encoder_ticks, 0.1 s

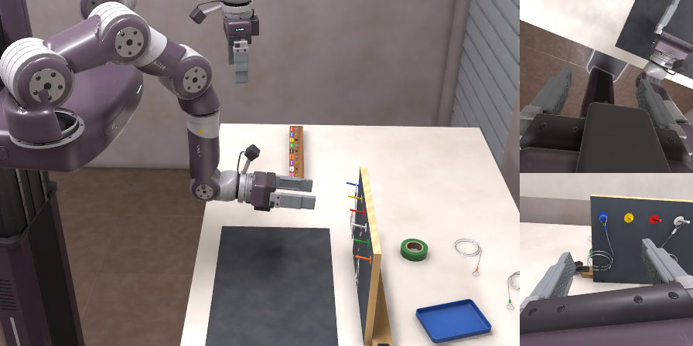R joints -41 75 43 62 35 -84 166, 520 39 180, 99 10 -10, 12 -96 23, 94. L joints 1 3 21 123 0 34 16, 343 195 398, 0 0 -100, 30 -95 0, 94. Torso joints 916. Camera 593 -1222 1034, -12 84 -54, 99 14 0
1586,2898,2537,2756,2443,1093,3940,94,2060,2077,2286,3445,2048,2432,2233,94,916

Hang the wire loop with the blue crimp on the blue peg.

done
